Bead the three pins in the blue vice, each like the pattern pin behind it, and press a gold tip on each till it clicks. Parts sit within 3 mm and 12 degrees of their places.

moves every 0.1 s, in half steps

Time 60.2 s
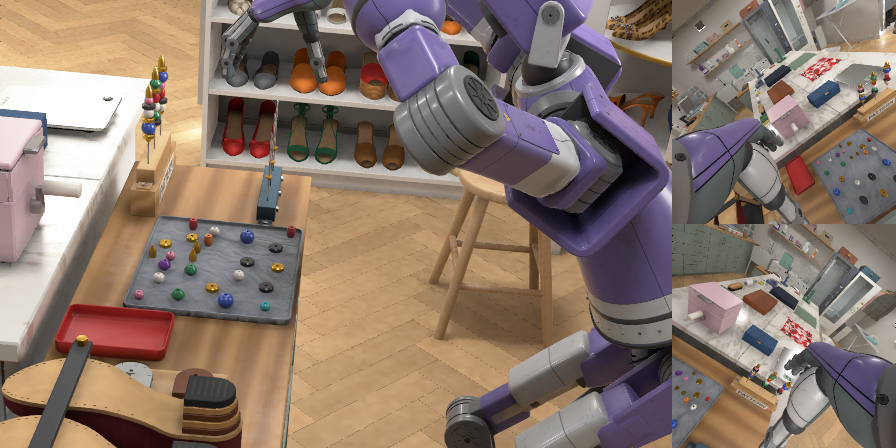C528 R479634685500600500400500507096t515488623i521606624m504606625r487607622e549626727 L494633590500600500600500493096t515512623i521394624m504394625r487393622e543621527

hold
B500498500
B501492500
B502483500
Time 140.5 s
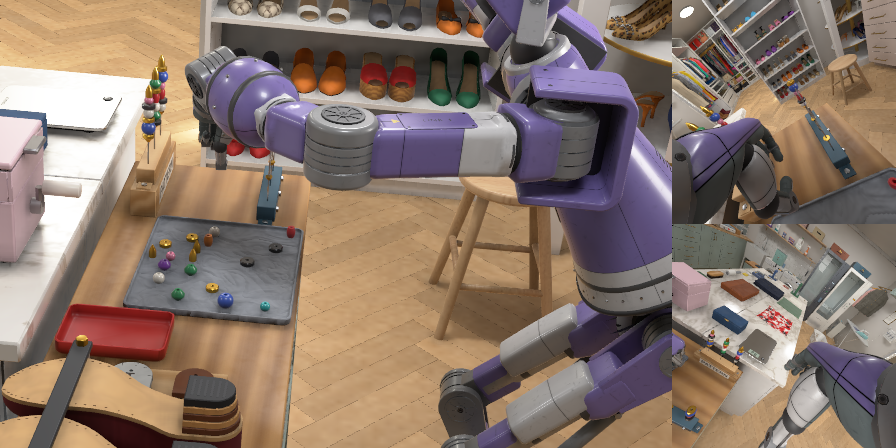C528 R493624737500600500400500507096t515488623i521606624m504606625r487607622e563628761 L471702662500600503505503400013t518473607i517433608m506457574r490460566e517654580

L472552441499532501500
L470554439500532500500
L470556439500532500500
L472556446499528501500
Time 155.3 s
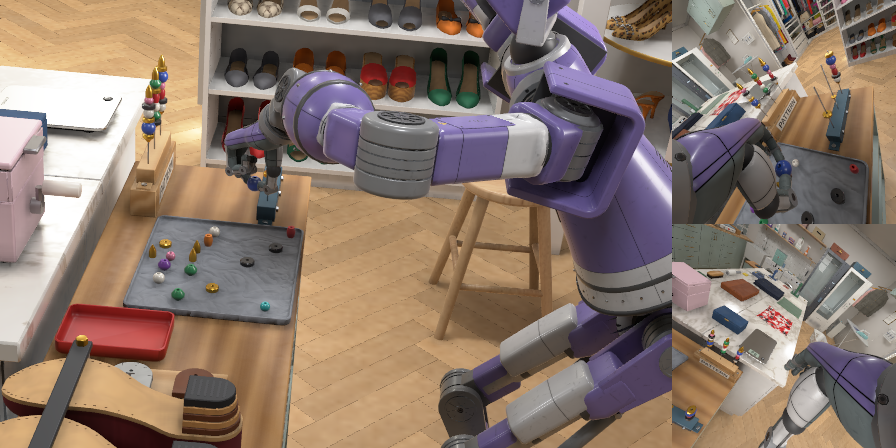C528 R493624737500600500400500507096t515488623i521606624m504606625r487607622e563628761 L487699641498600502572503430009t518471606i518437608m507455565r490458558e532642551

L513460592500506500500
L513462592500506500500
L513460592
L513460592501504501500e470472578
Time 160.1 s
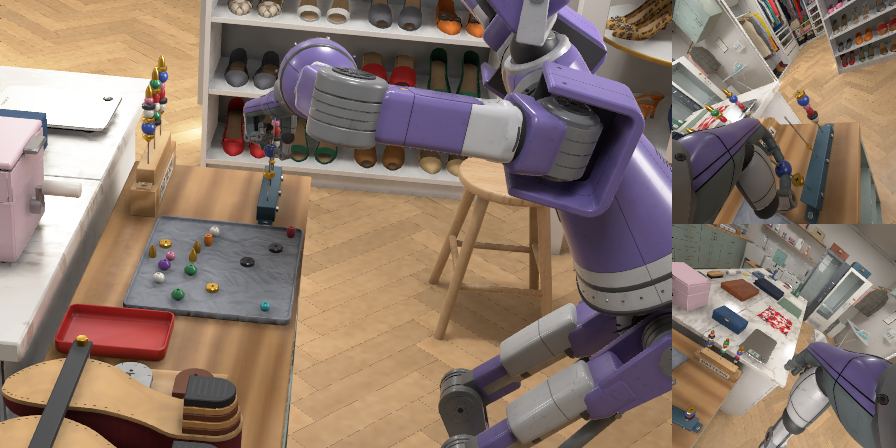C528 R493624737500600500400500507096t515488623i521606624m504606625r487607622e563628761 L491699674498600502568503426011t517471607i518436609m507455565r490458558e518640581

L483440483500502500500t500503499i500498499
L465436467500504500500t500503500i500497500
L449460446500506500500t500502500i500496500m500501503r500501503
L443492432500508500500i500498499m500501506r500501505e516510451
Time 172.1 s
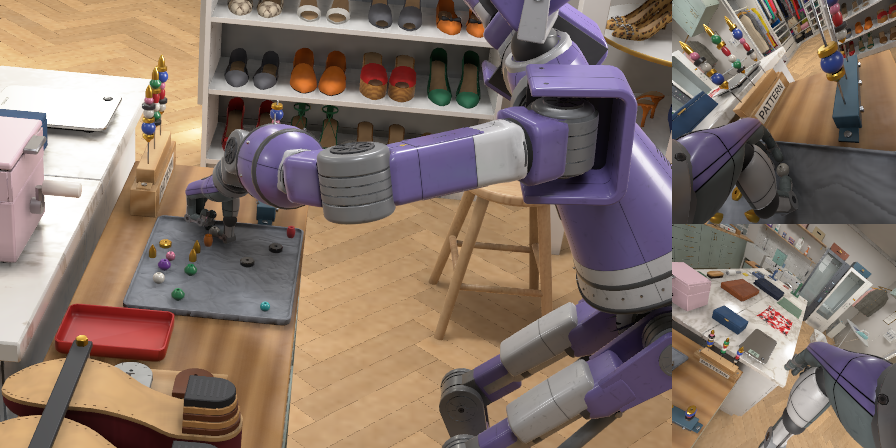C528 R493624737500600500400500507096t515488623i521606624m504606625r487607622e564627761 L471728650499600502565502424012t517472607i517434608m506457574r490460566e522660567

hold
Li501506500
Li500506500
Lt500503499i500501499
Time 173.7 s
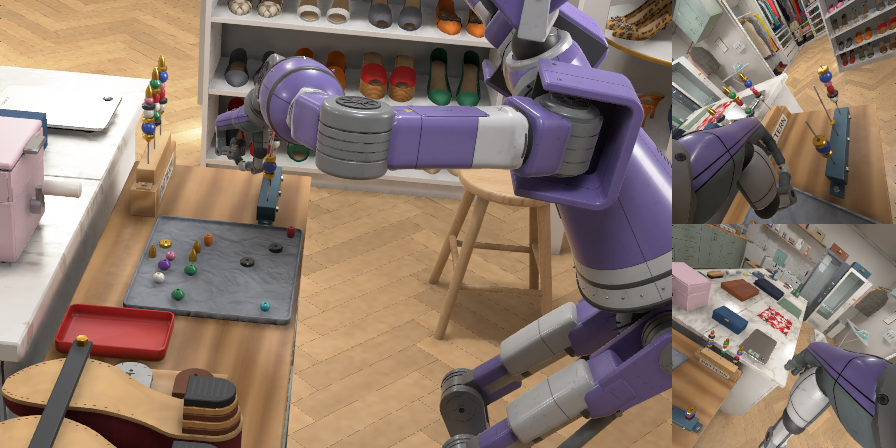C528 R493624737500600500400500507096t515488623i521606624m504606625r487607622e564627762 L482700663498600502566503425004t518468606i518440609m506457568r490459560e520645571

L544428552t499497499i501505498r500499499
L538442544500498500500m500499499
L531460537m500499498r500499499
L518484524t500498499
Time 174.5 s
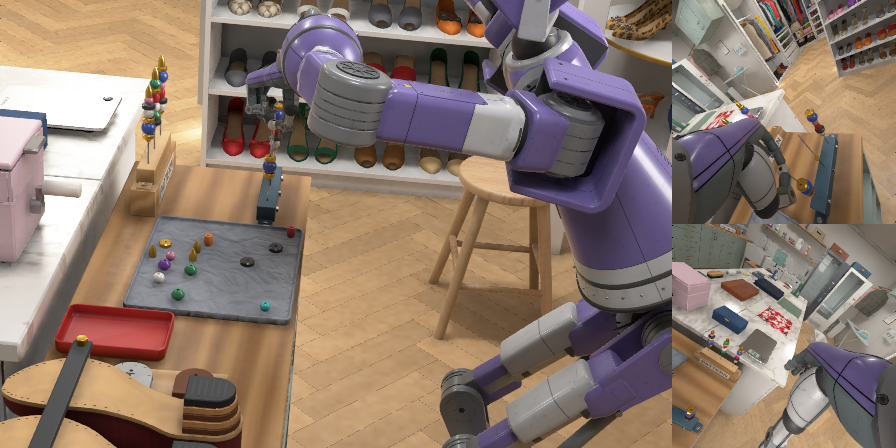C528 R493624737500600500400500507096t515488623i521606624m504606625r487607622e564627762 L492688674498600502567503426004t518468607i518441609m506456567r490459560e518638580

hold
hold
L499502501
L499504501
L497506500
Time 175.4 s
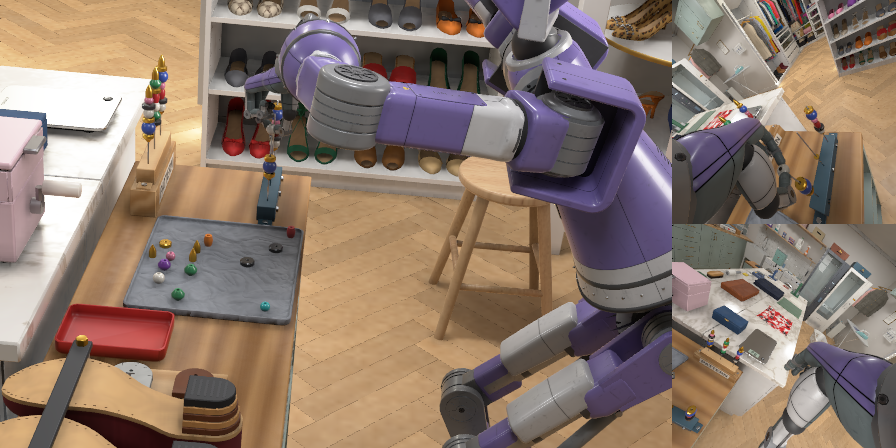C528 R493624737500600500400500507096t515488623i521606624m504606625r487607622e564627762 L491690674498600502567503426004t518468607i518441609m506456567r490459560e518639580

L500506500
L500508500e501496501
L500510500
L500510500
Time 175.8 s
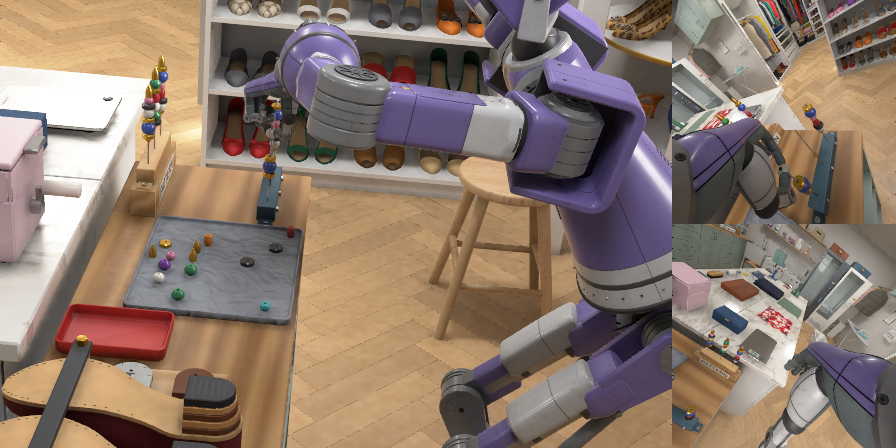C528 R493624737500600500400500507096t515488623i521606624m504606625r487607622e564627762 L491692674498600502567503426004t518468607i518441609m506456567r490459560e518639580

L500510500
L500512500
L500512500
L500508500
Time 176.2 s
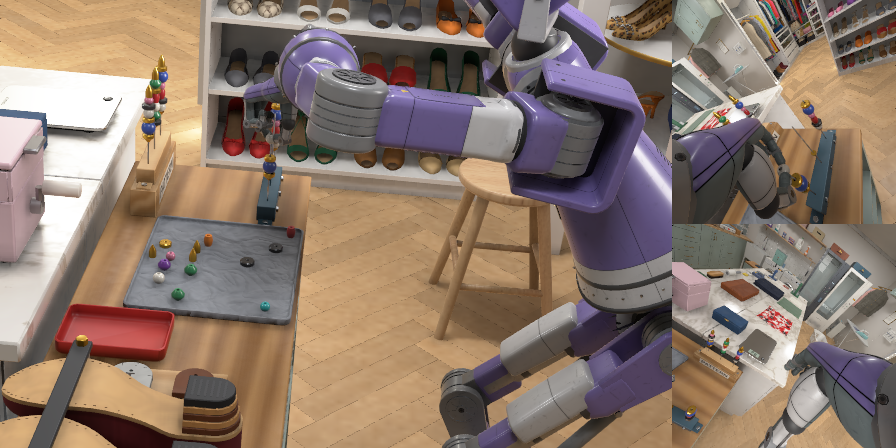C528 R493624737500600500400500507096t515488623i521606624m504606625r487607622e564627762 L491695674498600502567503426004t518468607i518441609m506456567r490459560e518641580

L500504500
hold
hold
hold
L500496500t499499500i500502499
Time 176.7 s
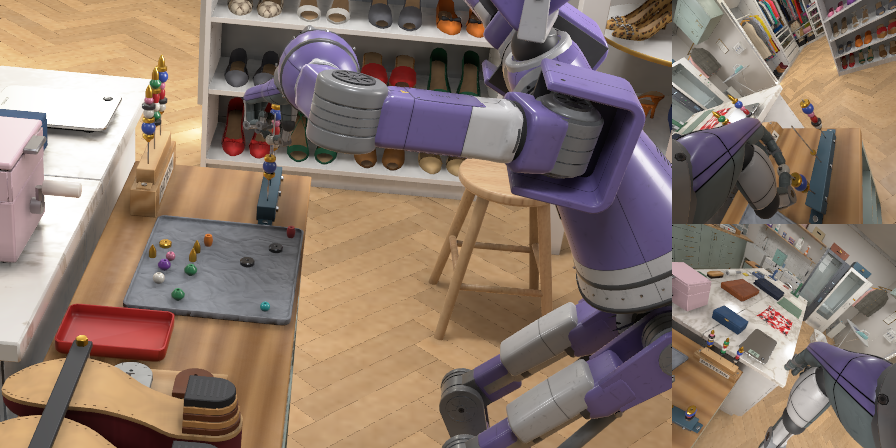C528 R493624737500600500400500507096t515488623i521606624m504606625r487607622e564627761 L491695674498600502567503426004t518468607i518441609m506456567r490459560e518641580

L500492500t499500500i500501500
L501474496t500501500i500499500
L503462489t500502500i500498500
L506474466t500504500i499495500m500500501r500500501
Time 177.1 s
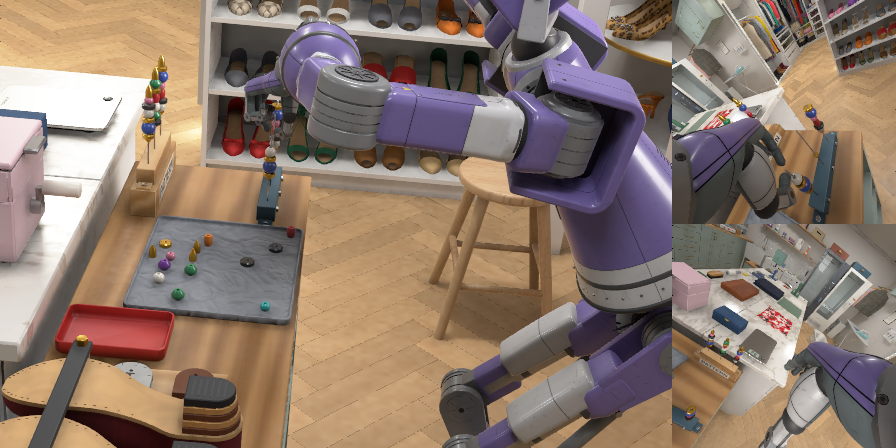C528 R493624737500600500400500507096t515488623i521606624m504606625r487607622e564627762 L491690673498600502567503426006t517469607i518440609m506456567r490459560e518639579

L510500442t500508501i499491499m500500504r500501503
L511528432500502500500t499505500i499493499m500500505r500501504e523512435
L510550436t500502499m500500504r500501504
L510560442499502499500m500500503
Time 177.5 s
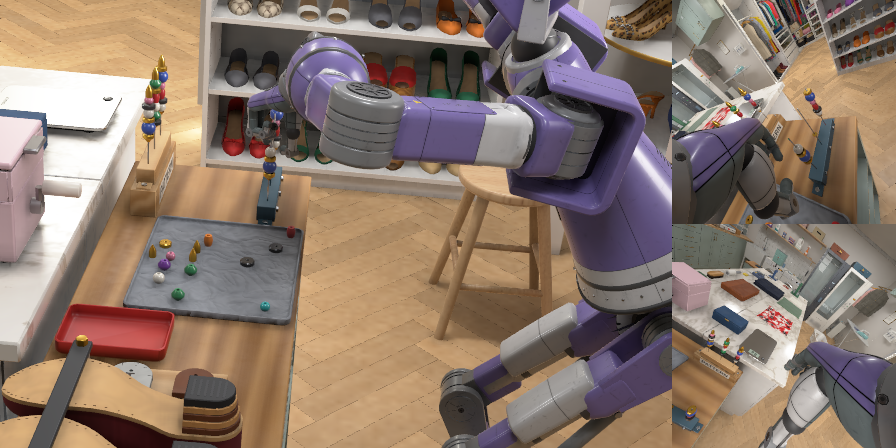C528 R493624736500600500400500507096t515488623i521606624m504606625r487607622e564628761 L494695661497600502567503426016t517475607i517431608m506456572r490460564e522641567

L508562446
L510564445r500500501
L508564446500502500500
L508564449e527530459
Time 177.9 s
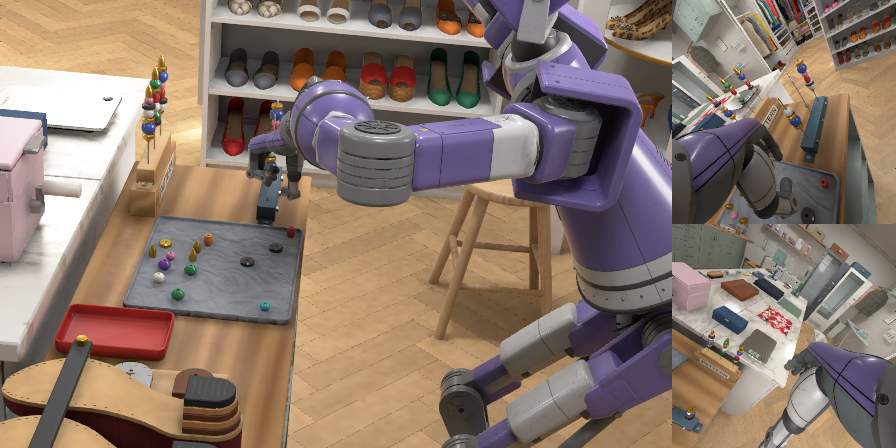C528 R493624737500600500400500507096t515488623i521606624m504606625r487607622e564628761 L495708649498600502566503425016t517475606i517431608m506457574r490460566e527649557

L508566452e527528462
L506556466
L504544479
L501528493
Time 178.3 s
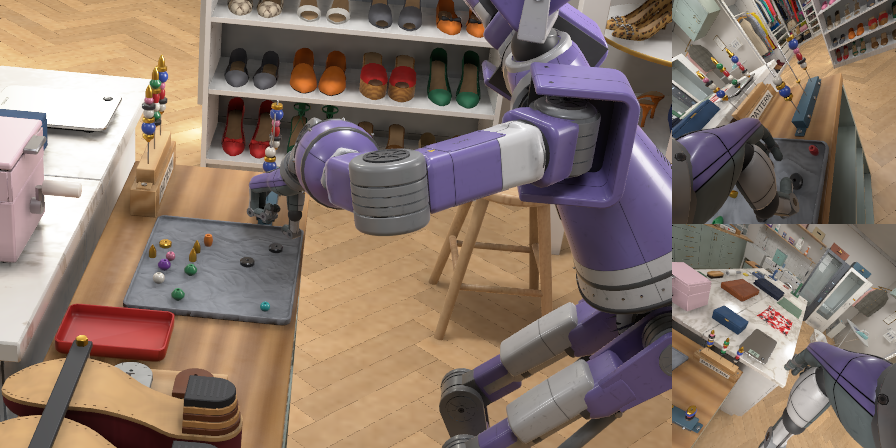C528 R493624736500600500400500507096t515488623i521606624m504606625r487607622e564627761 L497720642498600502566503425016t517475606i517431608m506457574r490460566e532655551

L500518497
hold
L500502500
hold
hold
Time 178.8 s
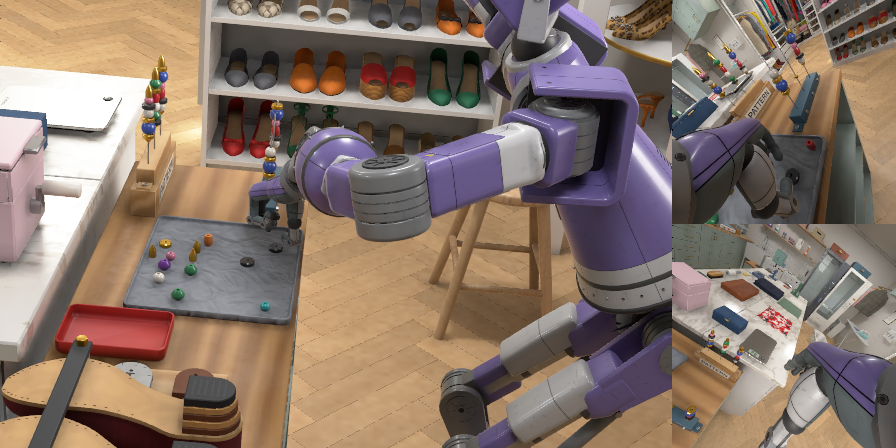C528 R493624737500600500400500507096t515488623i521606624m504606625r487607622e564627761 L497722641498600502566503425016t517475606i517431608m506457574r490460566e532657551

L500508500
L501518501
L501524501
L500522500499502499500
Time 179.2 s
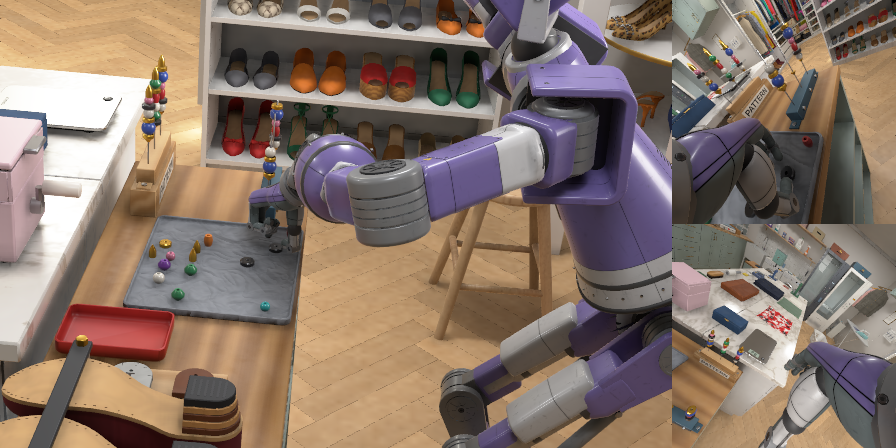C528 R493624737500600500400500507096t515488623i521606624m504606625r487607622e564627761 L497726641498600502566503425016t517475606i517431608m506457574r490460566e532658551

L500518500
L500512500
hold
hold
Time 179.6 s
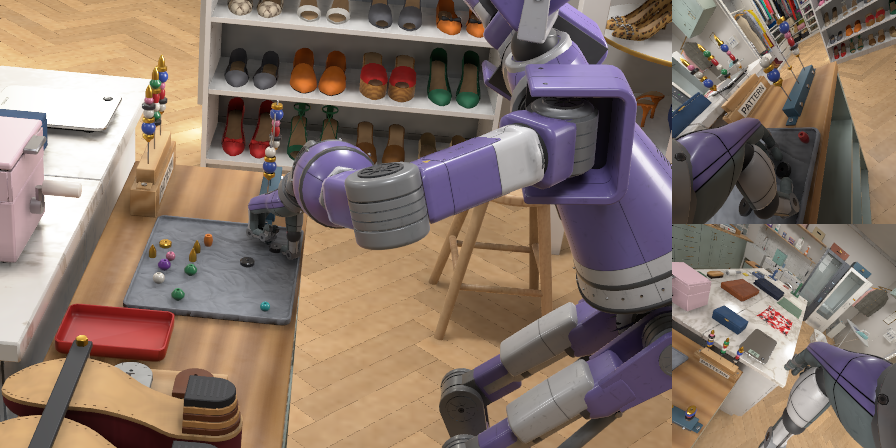C528 R493624737500600500400500507096t515488623i521606624m504606625r487607622e564627761 L497728641499600501565502424016t517475606i517431608m506457574r490460566e531660552

hold
Lt500495500i501506499
hold
Li501505500
Li500505500
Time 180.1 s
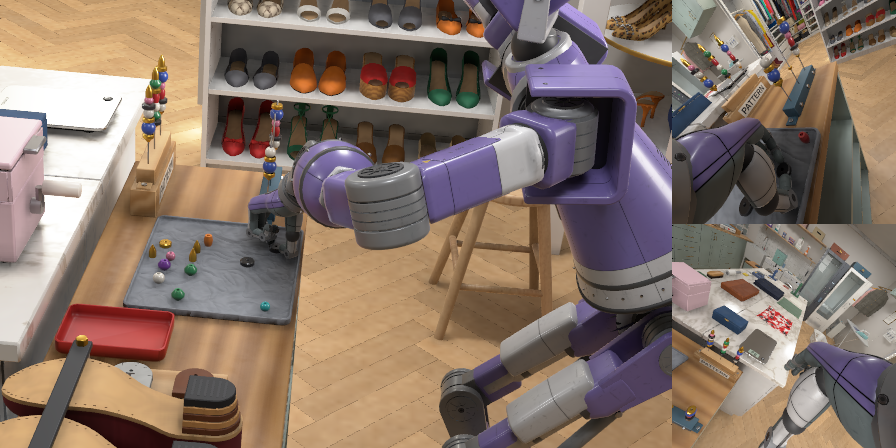C528 R493624737500600500400500507096t515488623i521606624m504606625r487607622e564627761 L497728641499600501565502424008t517470606i518437608m506457574r490460566e531660552

Lt500499500i500505500
Lt500502500i500501500
Lt500499498i500502498m500500499r500500499
L500502500t500497498m500500497r500500497
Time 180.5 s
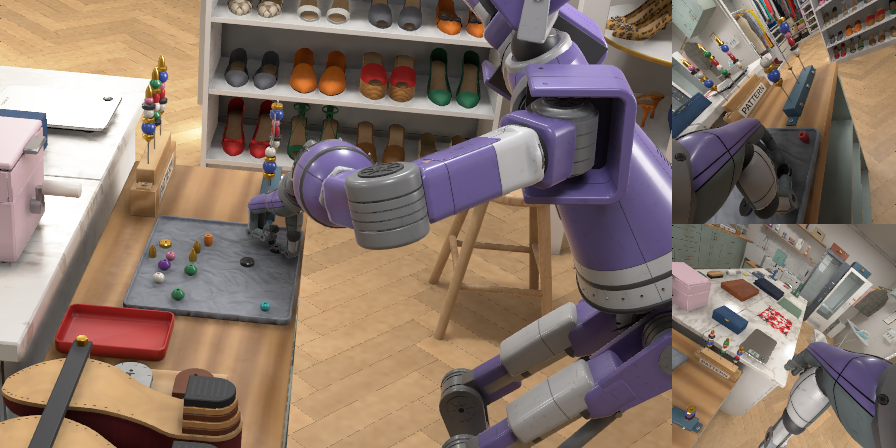C528 R493624737500600500400500507096t515488623i521606624m504606625r487607622e564627761 L497728641499600501565502424008t517471606i518439607m506456573r490460565e531660552

L500494500t501496499i501504499
L500482500m500500497r500500497
L499462507i501506498m500500497r500500497
L497444517m500500497r500500497e490468510
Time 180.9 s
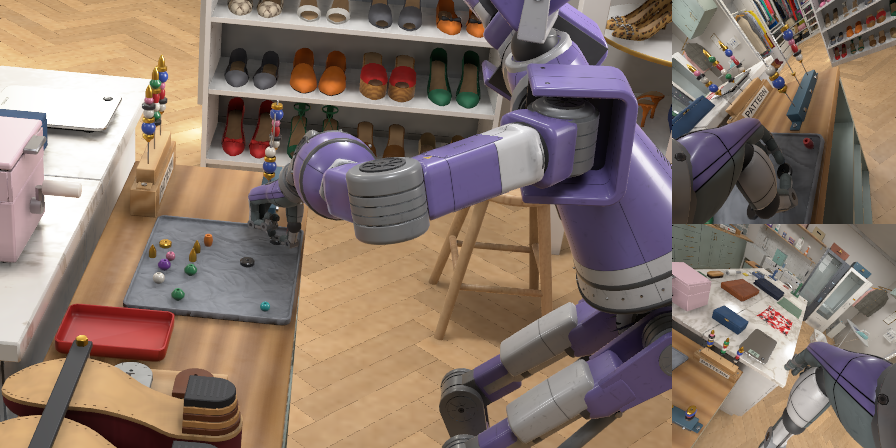C528 R493624736500600500400500507096t515488623i521606624m504606625r487607622e564627761 L497722642499600501565502424008t518470607i518438608m507456569r490460561e531658552

L494432531501498499500t499497498m500500497r500500497e483462520
L493432544e476464533
L490434552500498500500m500500497r500499498e472462540
L490438555e472464545
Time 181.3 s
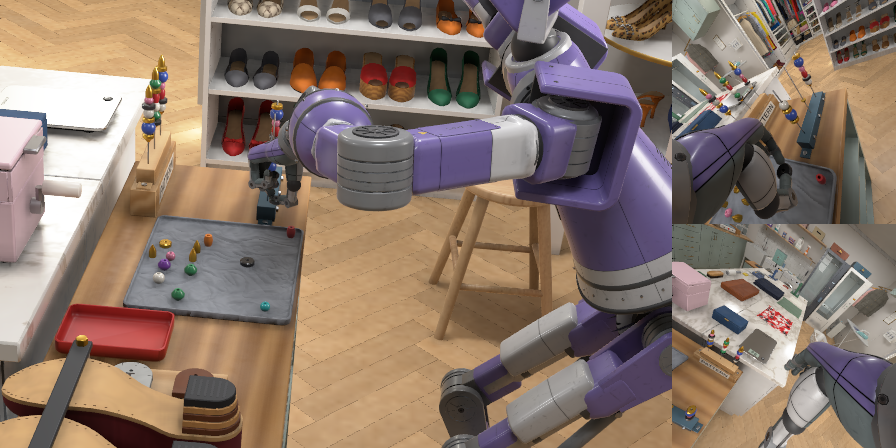C528 R493624737500600500400500507096t515488623i521606624m504606625r487607622e564628761 L495708652499600502566502425008t518470607i518438608m507456566r490459558e527650558

L490436558501498501500e473464552
L490440558m500499499r500499499
L490438558501498501500
L490440558
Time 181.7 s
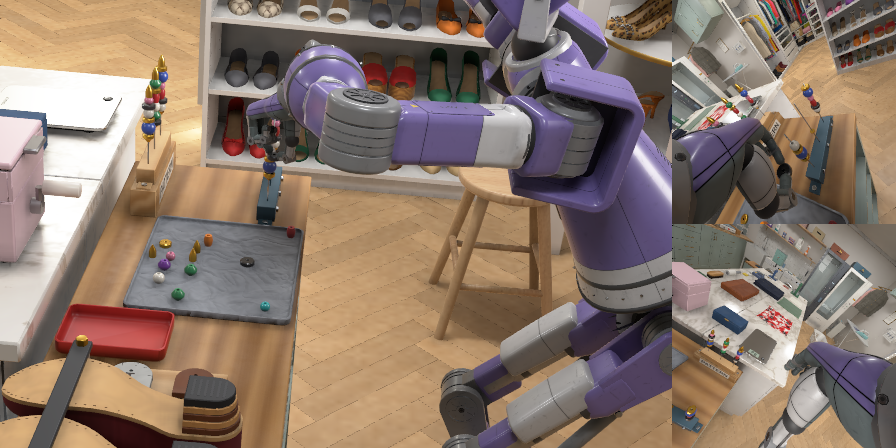C528 R493624737500600500400500507096t515488623i521606624m504606625r487607622e564627762 L493695664498600502567503426008t518470607i518438608m507456564r490458557e522643569

L490446555500498500500
L492454551
L496472538
L497494523501500501500
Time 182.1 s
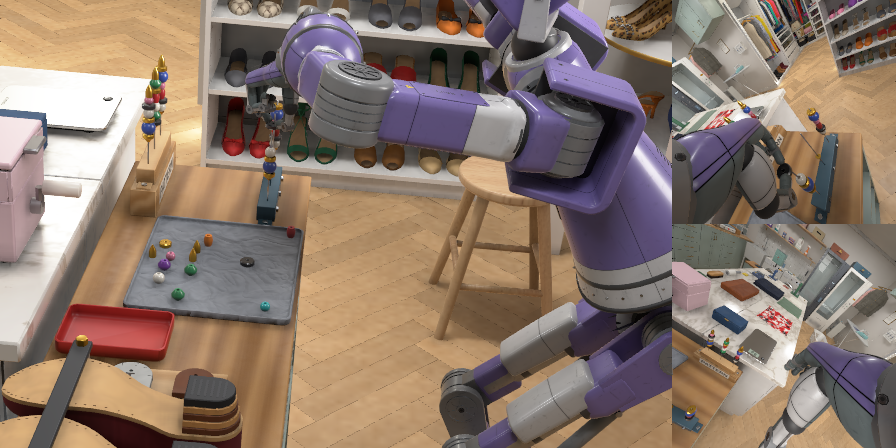C528 R493624737500600500400500507096t515488623i521606624m504606625r487607622e564627762 L492687673499600502568503426008t518470607i518438608m507455564r490458557e519638579

L496506510
L497508503
L500504500
hold
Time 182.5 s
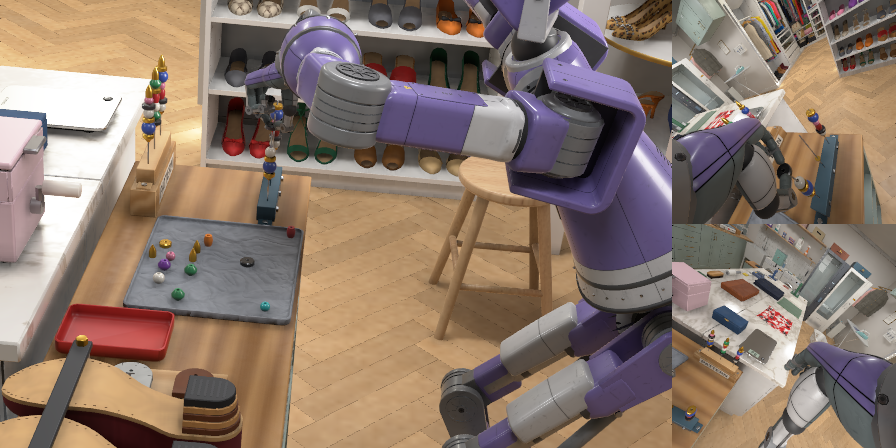C528 R493624737500600500400500507096t515488623i521606624m504606625r487607622e564627762 L491688674498600503568503426008t518470607i518438608m507455564r490458557e518639580

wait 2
L500502500
L501504501
L501506501
L501506501e500494506
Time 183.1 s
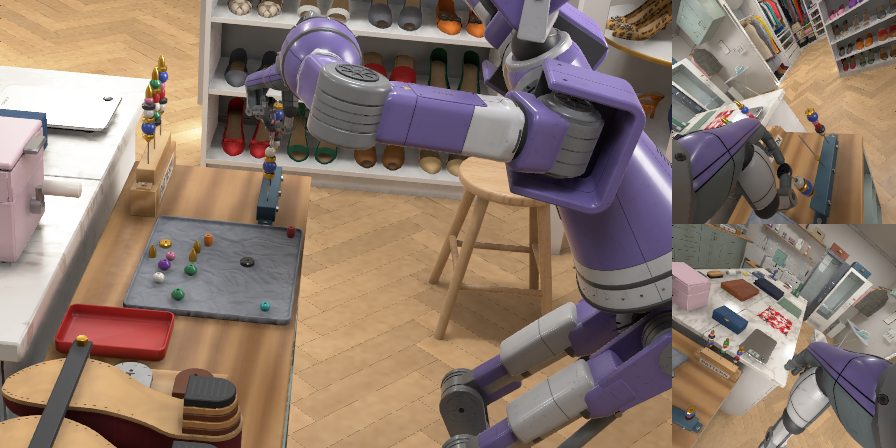C528 R493624737500600500400500507096t515488623i521606624m504606625r487607622e564627762 L491689674498600503568503426008t518470607i518438608m507455564r490458557e518639580

L500508500
L500506500
L501508499
L500506500
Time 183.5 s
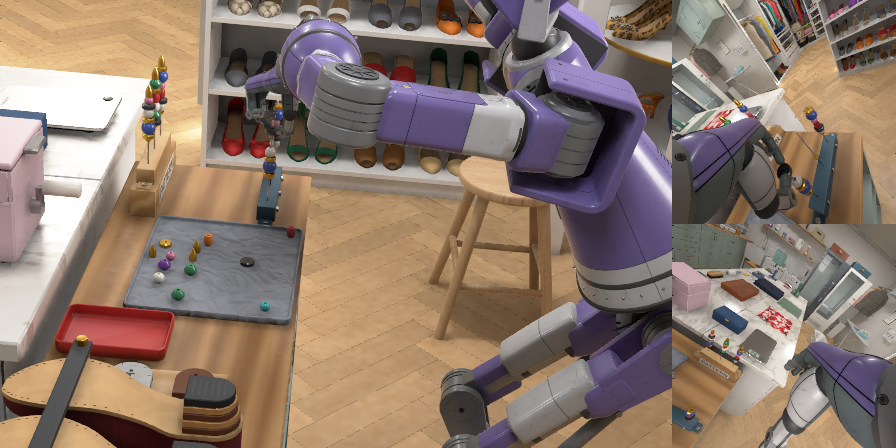C528 R493624737500600500400500507096t515488623i521606624m504606625r487607622e564627762 L492691674498600503568503426008t518470607i518438608m507455564r490458557e518639580

L500508500
L500510500
L500510500
L500510500
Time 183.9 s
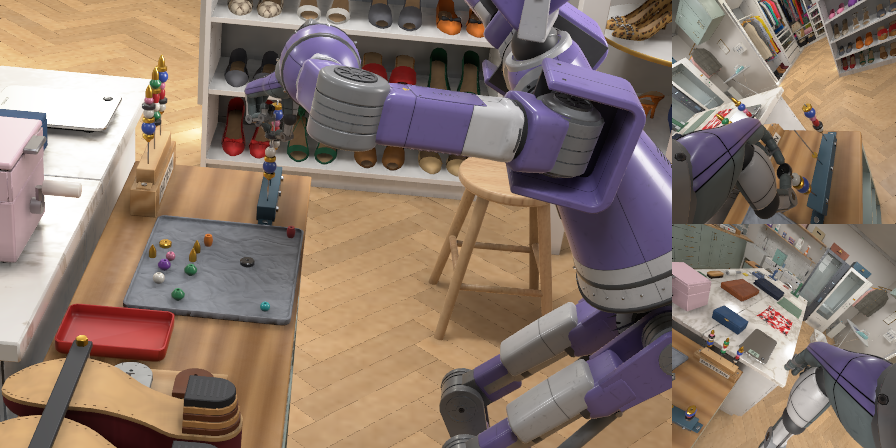C528 R493624737500600500400500507096t515488623i521606624m504606625r487607622e564627762 L492692674498600503568503426008t518470607i518438608m507455564r490458557e518640580

L500510500
L500510500
L500508500
hold
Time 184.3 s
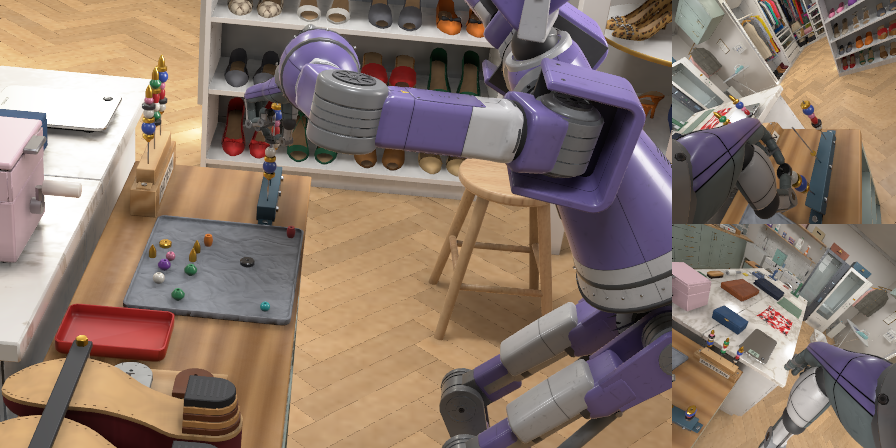C528 R493624737500600500400500507096t515488623i521606624m504606625r487607622e564627762 L492694674498600503568503426008t518470607i518438608m507455564r490458557e518641580

hold
hold
L500496500t499498499i500503499
L499492499t499500500i500501500
L494482492t500501500i500499500
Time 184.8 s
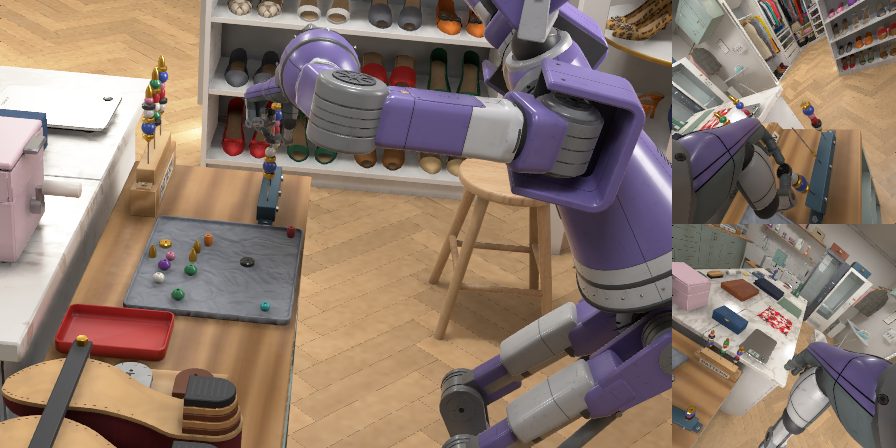C528 R493624737500600500400500507096t515488623i521606624m504606625r487607622e564627762 L492694674498600503568503426008t517470607i518438609m507455564r490458557e518641580

L486476480t500502500i500498500
L469492458500504500500t500504500i499495500m500500502r500500501
L453520439499510499500i499494499m500501505r500501505
L445538428499512499500t500502499m500500506r500501505
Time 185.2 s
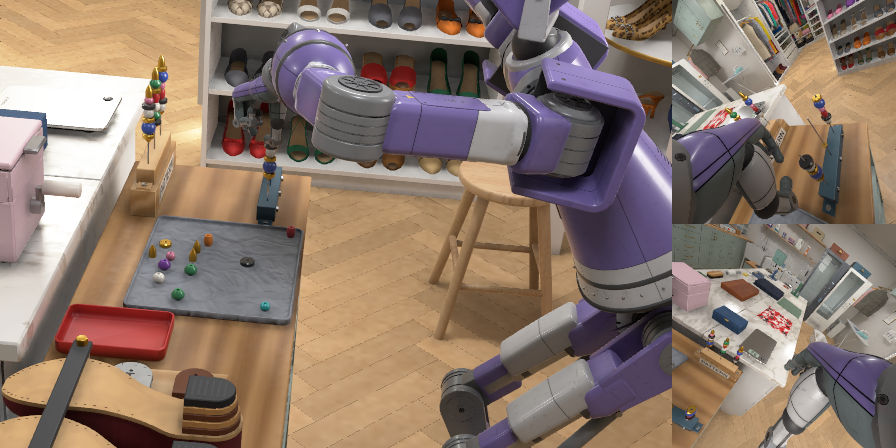C528 R493624737500600500400500507096t515488623i521606624m504606625r487607622e564627762 L485693666498600502565503424014t517474607i517434608m507456567r490459559e520642573

L448542431500512500500m500500506r500501506e517526452
L448542431500514500500m500500505e517524458
L448544431499514501500r500500503
L449542432499514501500
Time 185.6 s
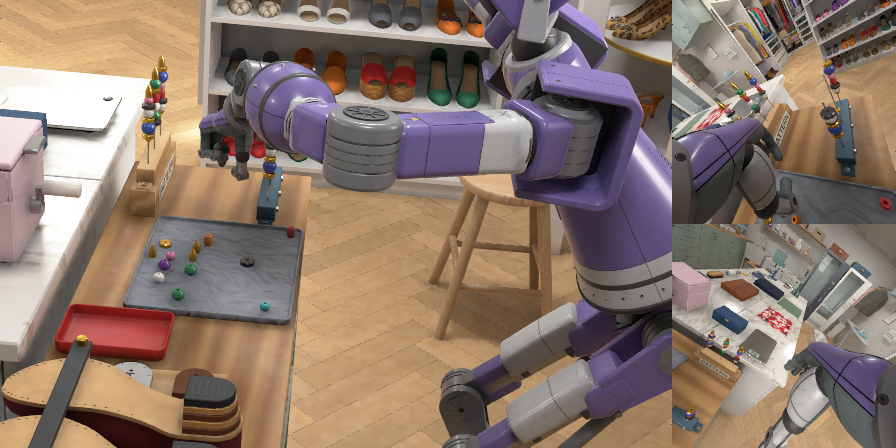C528 R493624737500600500400500507096t515488623i521606624m504606625r487607622e564627762 L474702651499600502557503418015t517474606i517432608m507456573r490460565e523648564

L449544432500514500500r500500501
L446544432500514500500
L449544432499514501500
L451544434499512501500
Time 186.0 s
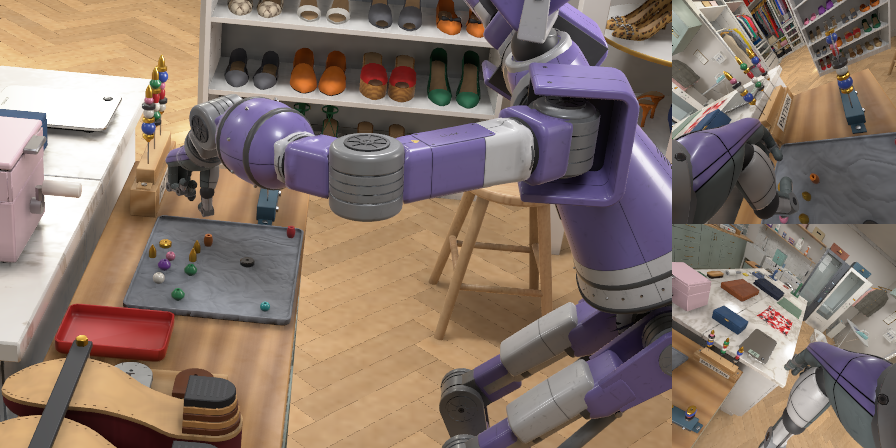C528 R493624737500600500400500507096t515488623i521606624m504606625r487607622e564627761 L463711637499600502549502413015t517474606i517432608m507456574r490460566e525656561

L458544443499510501500
L469542460500508500500
L482536476e500518506
L493526490e499506504
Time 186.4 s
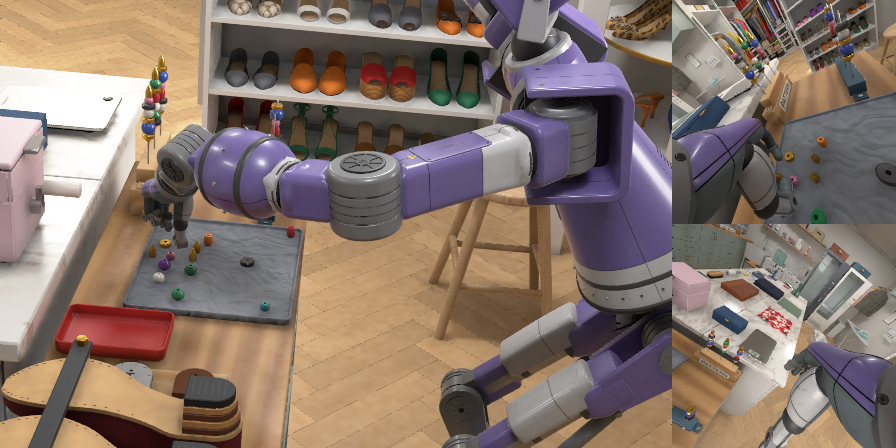C528 R493624737500600500400500507096t515488623i521606624m504606625r487607622e564627762 L457720628499600503544503410015t517474606i517432608m507456574r490460566e525662562

L497516497499500501500
hold
hold
hold
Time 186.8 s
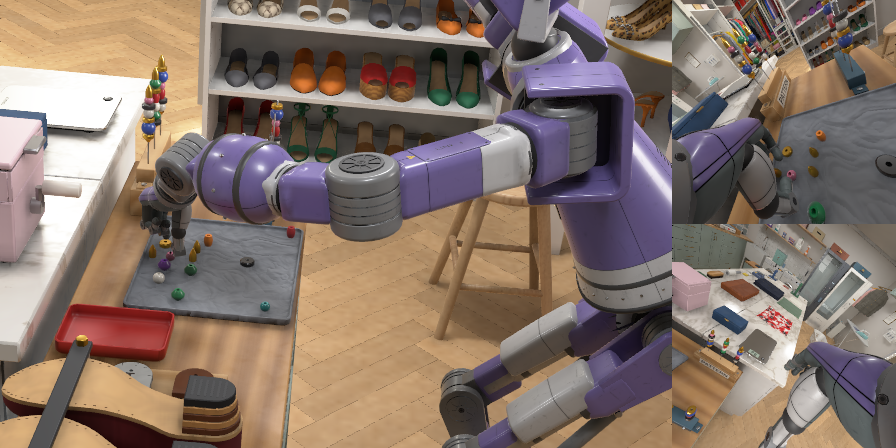C528 R493624737500600500400500507096t515488623i521606624m504606625r487607622e564627762 L456722627499600502544502410015t517474606i517432608m507456574r490460566e525662562

L500504503t500499500
L499510501t500497499i501503499m500500499r500500499
L499520501t500498500i500502500m500500501r500500501
L500524500t500499500i500501500m500500501r500500501
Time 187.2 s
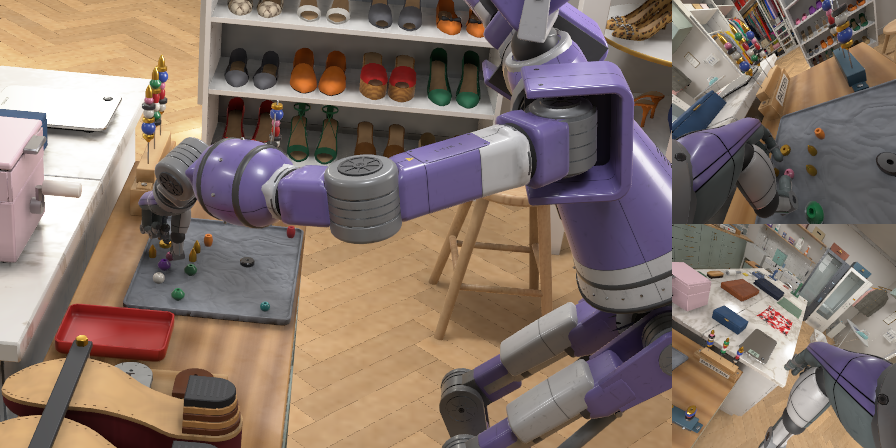C528 R493624737500600500400500507096t515488623i521606624m504606625r487607622e564627762 L456725628499600502544502410012t517472606i517433607m507456574r490460566e525663563

L500522500t500497499i500502499m500500498r500500498
L500512500t500501500i500500501m499500500r499500500
L500506500t500499500i500502500m500500499r500500499
Lt500500501i500501501m500500502r500500501
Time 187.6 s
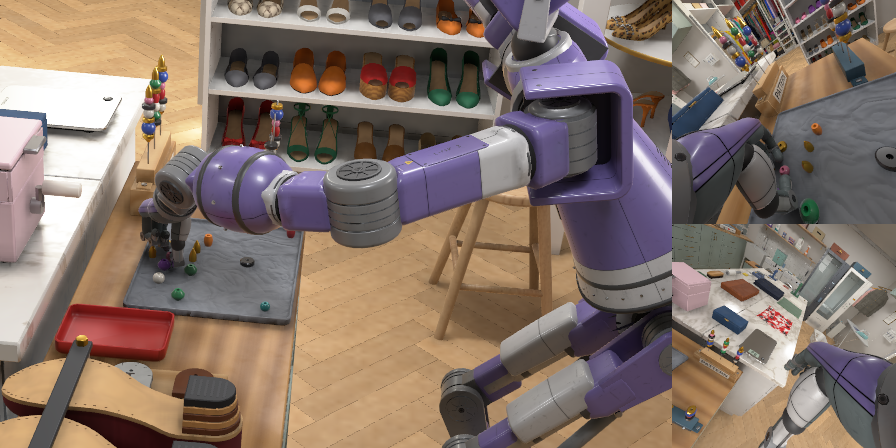C528 R493624737500600500400500507096t515488623i521606624m504606625r487607622e564627762 L456727628499600502544502410011t517471606i517434608m506456573r490460565e525665563

Lt500499500i500502499m500500501
Li500501500
Lt500498500i500503500
Lt500496501i500504501
Li500505500
Lt500497500i501505500
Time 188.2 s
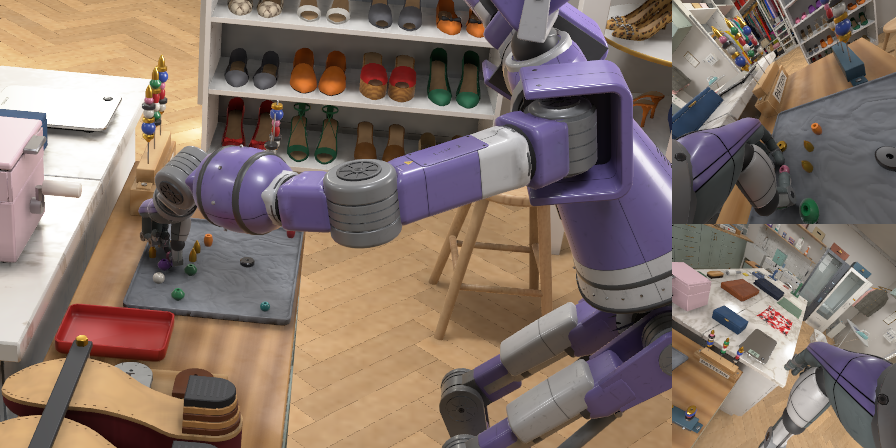C528 R493624737500600500400500507096t515488623i521606624m504606625r487607622e564627762 L456727628499600502544502410004t517467607i518439608m506456574r490460566e525665564

Lt500498500i501506500
Lt500498500i501505500
Lt500502499i500501499
Lt500499498i500503497m500500499r500500499
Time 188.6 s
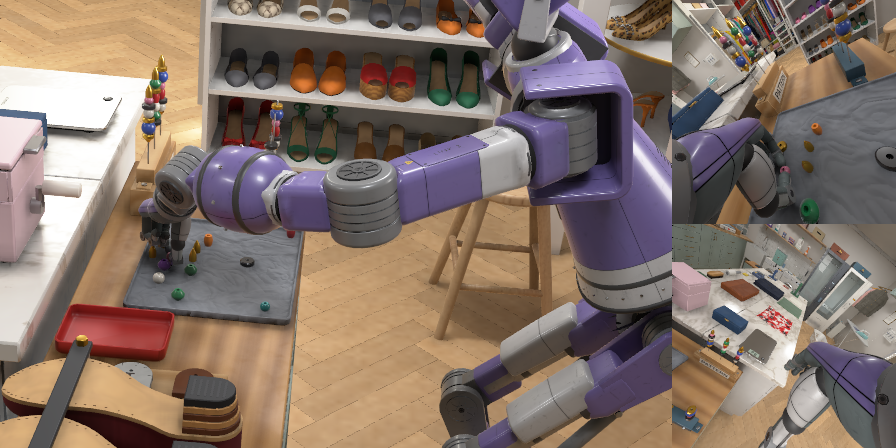C528 R493624737500600500400500507096t515488623i521606624m504606625r487607622e564627762 L456727628499600502544502410003t517467606i519443608m506456574r490460566e525665563

L500498500t500497497m500500497r500500497
L500488500i501503499
L501474501t501496499i501504499m500500497r500500497
L508454511500498500500m500500497r500500497
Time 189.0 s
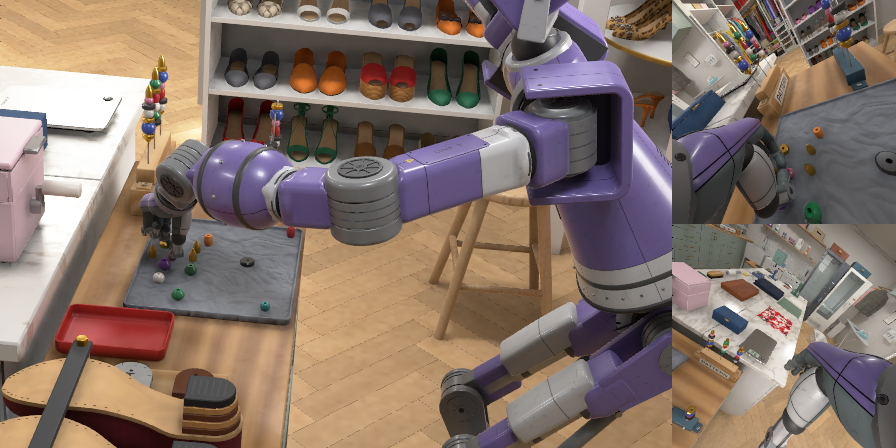C528 R493624737500600500400500507096t515488623i521606624m504606625r487607622e564627762 L456723628499600502544502410000t518464605i519446607m506456570r490460562e525664563

L518440527500496500500t500498500i500503499m500500497
L533440544500494500500t500498501i500503501m500500505r500500504e500460492
L527462535501494499500t499497501e500468494
L513484516
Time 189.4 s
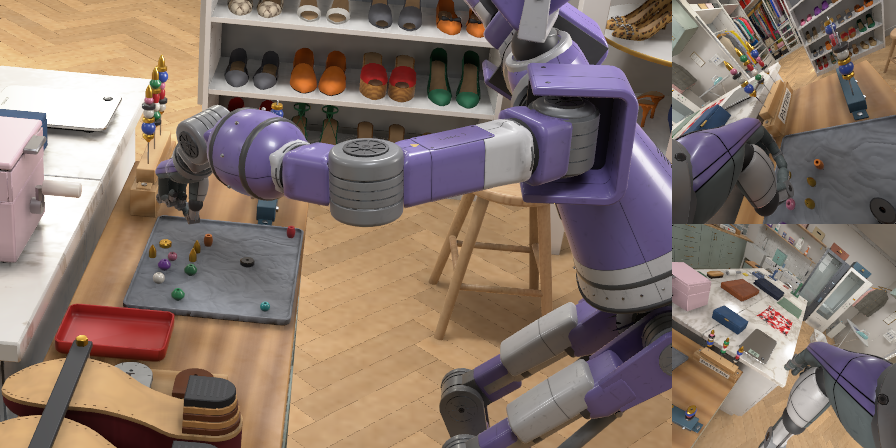C528 R493624737500600500400500507096t515488623i521606624m504606625r487607622e564627762 L462713635499600502548503412000t518461606i519448608m506457574r490460565e525657561

Lt500496501
Lt500496500r500500501
L499504499t500499500i500500499
L493512490500504500500t500503500i499496500
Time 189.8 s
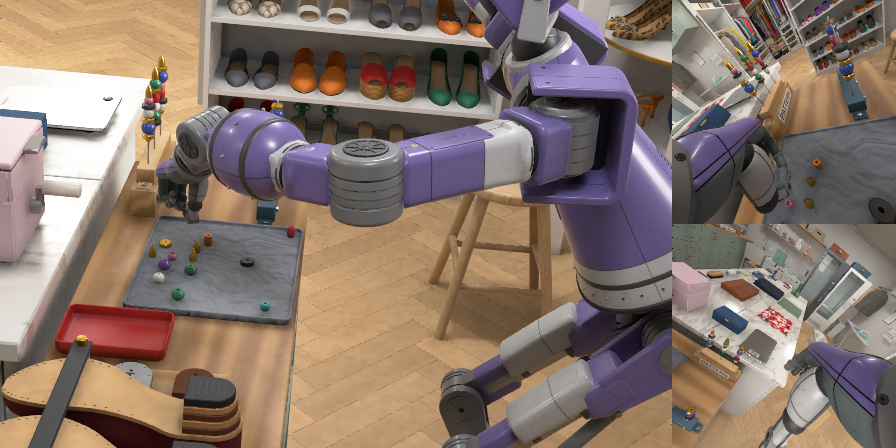C528 R493624737500600500400500507096t515488623i521606624m504606625r487607622e564627761 L461714635499600502547503412000t517460607i519447608m506456575r490460566e525657561

L489520483500510500500t500508500i499491500
L487524479500512500500t500510500i498489500
L487524479500512500500t500508500i499492500
L487526479500512500500
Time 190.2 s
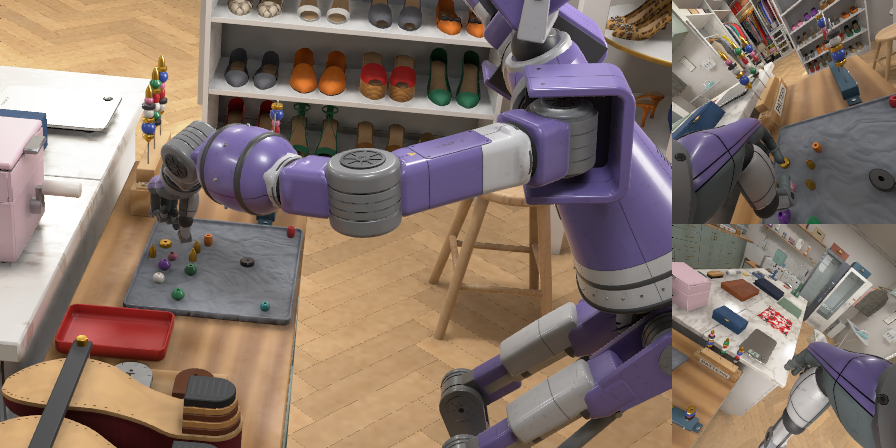C528 R493624737500600500400500507096t515488623i521606624m504606625r487607622e564627761 L459719630499600503540503408008t517470607i518436608m506456575r490460566e525661562

L487522482501510501500
L490518487499506501500
L494510494
L499504499500502500500
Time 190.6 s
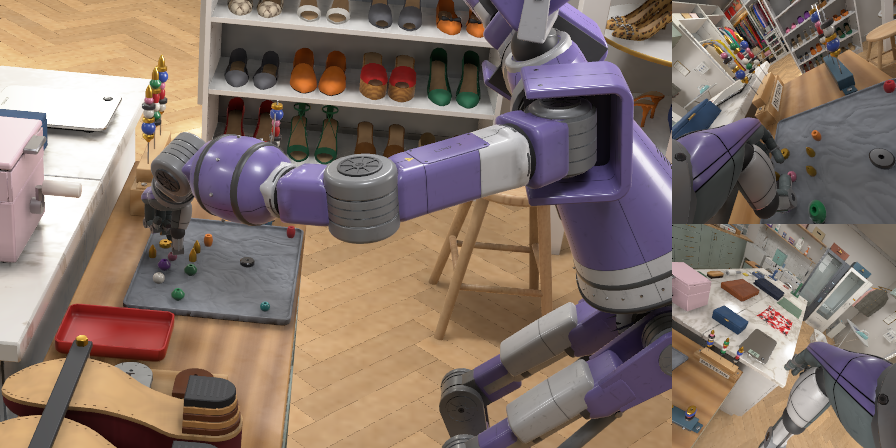C528 R493624737500600500400500507096t515488623i521606624m504606625r487607622e564627761 L457722628499600502536502407009t517470607i518436608m506456575r490460566e524664563

hold
hold
L501510499
L501518499
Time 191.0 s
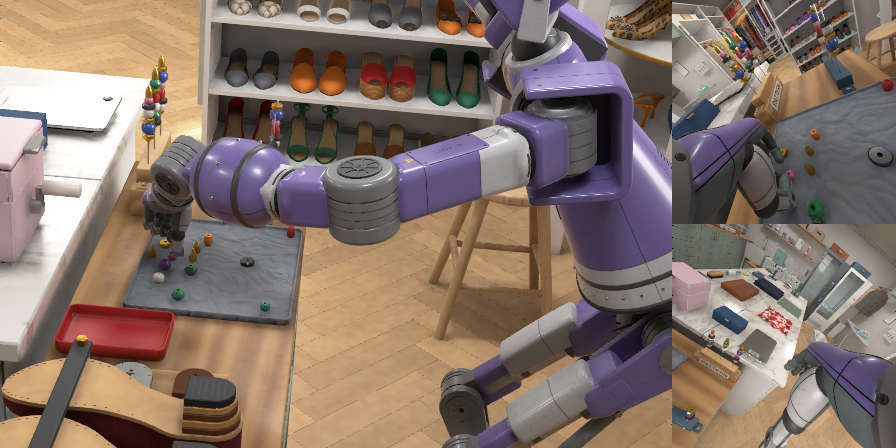C528 R493624737500600500400500507096t515488623i521606624m504606625r487607622e564627761 L457723628499600503535503407009t517470607i518436608m506456575r490460566e524664564

L500522497
L500520500500498500500
L500518500
L501512501
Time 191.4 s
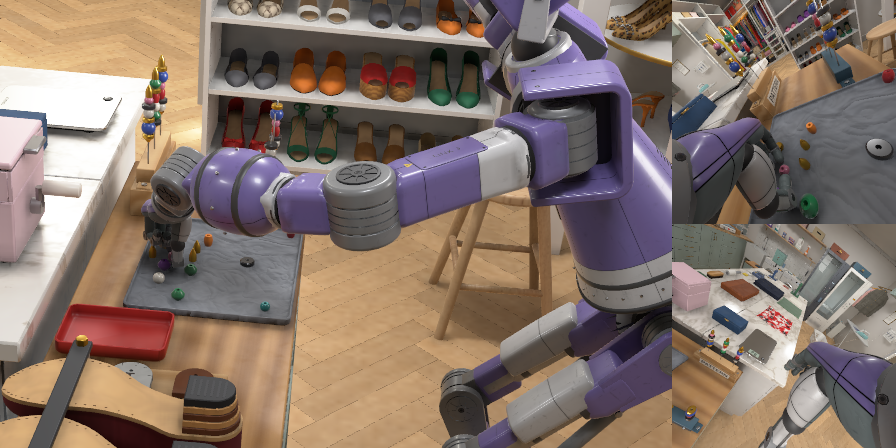C528 R493624737500600500400500507096t515488623i521606624m504606625r487607622e564627761 L457727627499600503536503407009t517470607i518436608m506456575r490460566e525666564

L500506500
hold
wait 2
Lt500495500i500505500
hold
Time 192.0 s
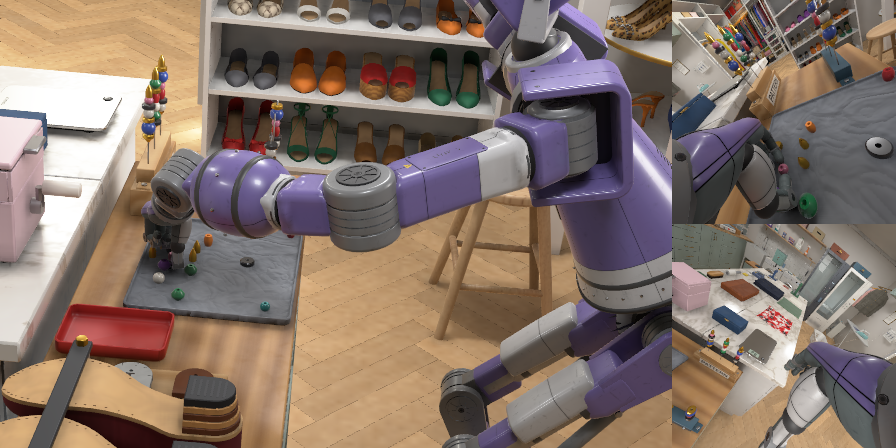C528 R493624737500600500400500507096t515488623i521606624m504606625r487607622e564627761 L457728627499600503536503407008t517470607i518437608m506456575r490460566e525667564

Li501505500
Li501506500
hold
Lt500501498i500502498m500500499r500500499
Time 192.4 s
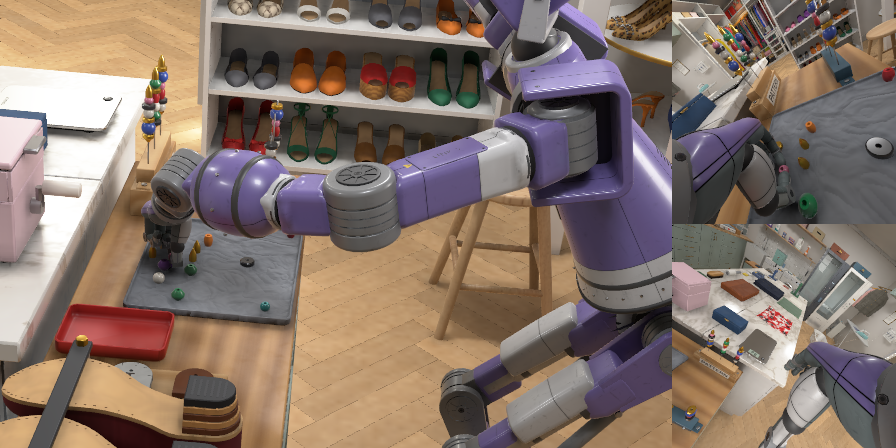C528 R493624737500600500400500507096t515488623i521606624m504606625r487607622e564627761 L457728627499600503536503407002t517467607i519442609m506456575r490460566e525667564

Lt501498497i501502497m500500497r500500497
hold
L500494500t501496499i501504499m500500497r500500497
L500482500t500497499m500500497r500500497
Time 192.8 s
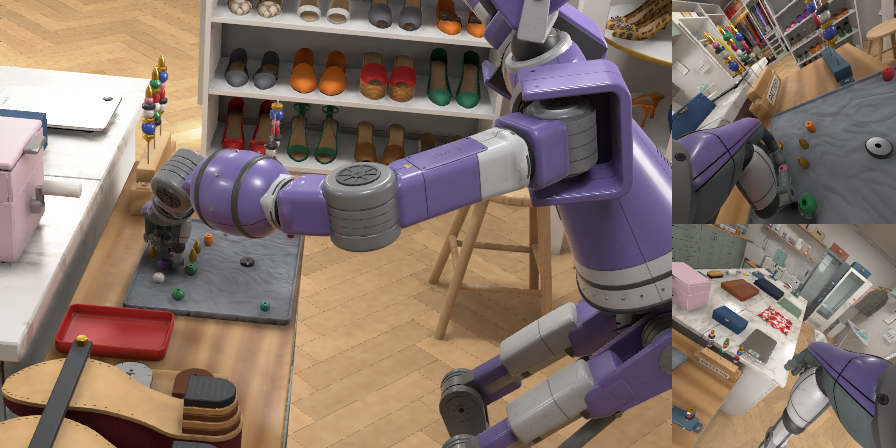C528 R493624737500600500400500507096t515488623i521606624m504606625r487607622e564627761 L457727627499600503536503407002t518466606i519442608m506456572r490460563e525667564

L504464507i500505498m500500497e499474493
L513446518499496501500m500500497r500500497
L525436537500492500500
L541438555500488500500m500500497r500499498
